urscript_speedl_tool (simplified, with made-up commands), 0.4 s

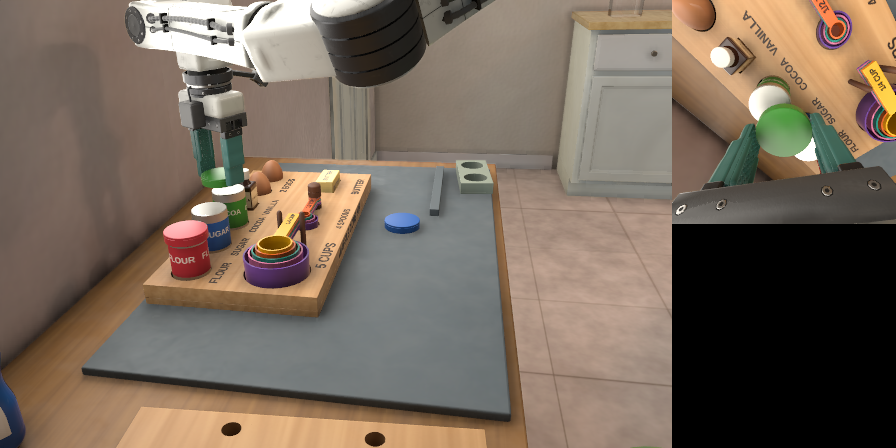R -187 296 860, 0 100 0, 75 0 -67, 58. Base. Camera 436, -2 41 91, 100 4 0

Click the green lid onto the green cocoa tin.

speedl(in_tool([0.041, -0.025, 0.015, 0.00, 0.00, 0.00]), a=5)
rq_move(118)
set_base([0.000, 0.000, 0.000])
